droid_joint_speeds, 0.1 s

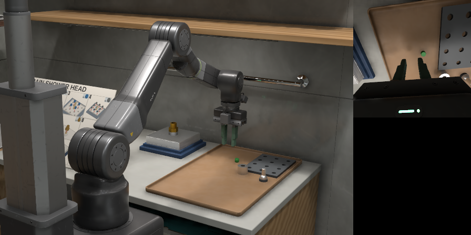R joints -4 61 50 0 69 4, 735 -20 74, 0 0 -100, -1 -100 0, 27. Torso joints 476. Base. Camera -892 -849 677, 81 52 -27, 55 -84 1

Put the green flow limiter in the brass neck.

[0.16, 0.13, -0.04, 0.06, -0.06, -0.25, 0.75, 0.000, 0.000, 0.000, 0.00]
